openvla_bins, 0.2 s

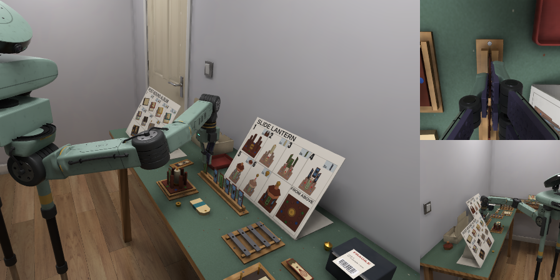R -16 82 1157, -6 92 39, 86 -15 49, 1. Base. Camera 1438, 6 -92 -39

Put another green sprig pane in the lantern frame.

129 115 123 128 128 128 0 128 128 128
